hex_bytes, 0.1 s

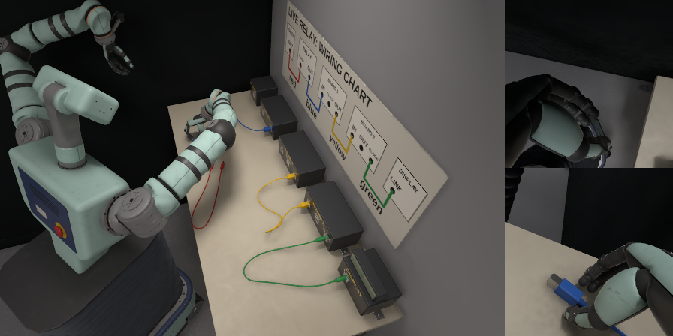R -236 905 926, -7 99 -15, -98 -5 17, 28, tips 13 19 105, 18 58 106, 4 60 105. L -461 655 1037, 63 76 -14, 73 -65 -20, 24, tips 13 -21 105, 18 -58 105, 3 -58 106. Base. Camera 926, -1 76 65, 100 1 0

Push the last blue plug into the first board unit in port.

8007FB824800800800D5E80C8B37CA80077C7DE8007BF7E9800800800800800800B40800800800800800800800800800800800800
